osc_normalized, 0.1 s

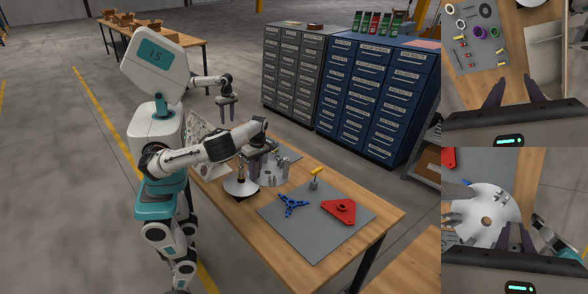R 449 -126 1026, -3 -3 -100, -87 -50 4, 22. L 368 410 1027, 0 0 -100, -90 -44 0, 52. Base. Camera 281 -1013 1789, 2 83 -56, 100 -6 -5

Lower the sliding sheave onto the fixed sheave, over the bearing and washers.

[-0.086, 0.105, 0.092, 0.000, 0.000, 0.000, 0.85, 0.000, 0.000, 0.000, 0.000, 0.000, 0.000, 0.19, 0.000, 0.000, 0.000]
